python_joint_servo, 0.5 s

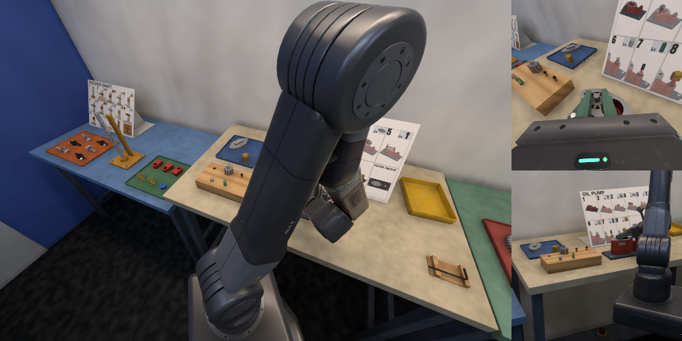R joints 78 28 117 87 62 38, 315 -270 957, 91 -3 -42, -3 -100 0, 18. Torso joints 432. Camera -91 -22 1477, 70 -18 -69, -25 -97 0
arm.servo_j([1.357, 0.497, 2.049, 1.511, 1.078, 0.668])
arm.gripper.move(0.018)
torso.move(0.432)

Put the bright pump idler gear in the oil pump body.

arm.servo_j([1.374, 0.450, 2.051, 1.467, 1.090, 0.717])
arm.gripper.move(0.040)
